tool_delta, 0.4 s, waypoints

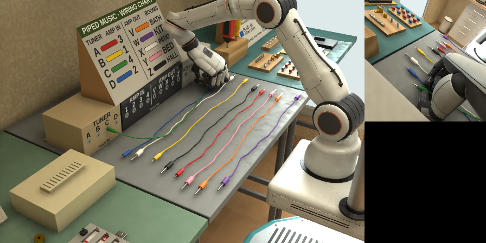R 108 801 1577, -3 98 20, 96 9 -28, 5, tips 24 47 154, 25 86 154, 9 61 105, -14 57 94, -30 56 84. Base. Camera 800, 0 52 85, 100 0 0

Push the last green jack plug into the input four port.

R499500504500500500496t500505500i499502502m500500500r500500500l500500499 B500500500
